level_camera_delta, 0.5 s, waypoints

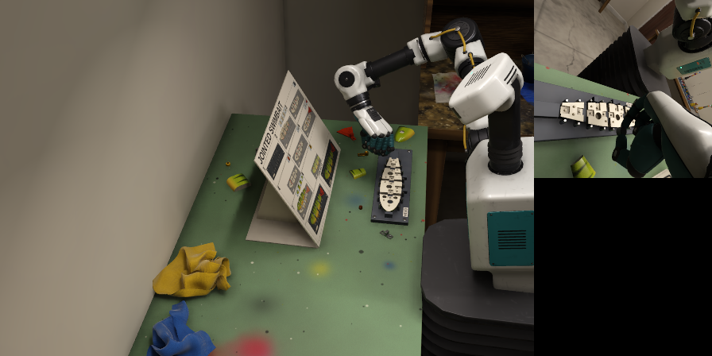R 237 1139 1493, -10 98 -20, 72 -7 -69, 2, tips 17 33 107, 19 57 108, 6 44 66, -10 41 59, -22 40 54. Base. Camera 1226, -3 63 78, 100 5 0

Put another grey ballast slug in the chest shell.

R530541427501465499498t500502499i501496499m500500500r500500500l501500501
